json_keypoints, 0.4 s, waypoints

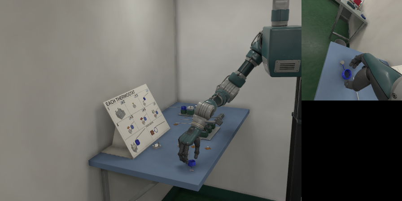R 445 287 34, 0 1 -100, 66 75 1, 48, tips 15 15 125, 24 78 125, 6 78 125, -10 40 66, -22 39 59. Base. Camera 365 1502 642, 19 -94 -27, -98 -19 -5
{"arm": {"points": [444.9, 285.8, 153.5, 422.9, 261.7, 33.2, 467.6, 312.3, 33.9], "thumb": [15.0, 15.4, 124.7], "index": [23.6, 77.8, 125.0], "middle": [6.1, 77.9, 124.9], "ring": [-9.7, 40.3, 66.2], "little": [-21.6, 39.3, 59.4]}, "base": [0.0, 0.0, 0.000]}

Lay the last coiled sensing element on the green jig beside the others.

{"arm": {"points": [441.7, 285.7, 138.2, 419.7, 261.4, 17.9, 464.2, 312.5, 18.5], "thumb": [15.1, 14.7, 123.9], "index": [23.5, 78.4, 124.9], "ring": [-9.7, 40.4, 66.3], "little": [-21.4, 39.1, 59.1]}}
